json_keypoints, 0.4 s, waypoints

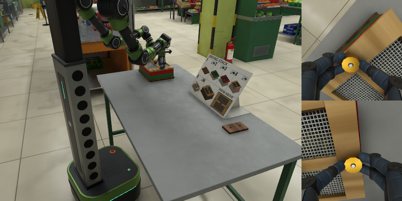R 608 62 112, -1 -1 -100, -29 -96 1, 19, tips 0 -18 144, 12 19 146, -12 18 146. L 667 285 111, -1 1 -100, 43 -90 -2, 20, tips 0 19 144, 12 -19 146, -12 -17 146. Base. Camera -498 -1351 746, 51 72 -46, 81 -58 -1
{"right": {"points": [608.7, 63.5, 231.7, 613.7, 81.3, 111.5, 602.3, 43.5, 111.9], "thumb": [0.0, -17.8, 143.9], "index": [11.5, 19.1, 145.7], "middle": [-11.5, 18.4, 145.7]}, "left": {"points": [668.3, 282.8, 231.4, 675.9, 266.5, 111.1, 658.9, 302.6, 111.7], "thumb": [0.0, 19.1, 143.6], "index": [11.5, -19.0, 145.6], "middle": [-11.5, -16.9, 145.5]}, "base": [0.0, 0.0, 0.000]}

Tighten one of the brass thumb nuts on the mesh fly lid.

{"right": {"points": [607.8, 63.0, 232.0, 617.0, 71.7, 112.1, 599.1, 55.2, 112.0], "thumb": [0.0, -5.7, 140.0], "index": [11.5, 9.8, 143.1], "middle": [-11.5, 10.3, 143.2]}, "left": {"points": [667.9, 284.0, 231.2, 666.5, 270.7, 111.3, 668.8, 296.0, 111.2], "thumb": [0.0, 8.4, 139.8], "index": [11.5, -8.4, 142.6], "middle": [-11.5, -8.5, 142.7]}, "base": [-0.1, 0.1, 0.000]}
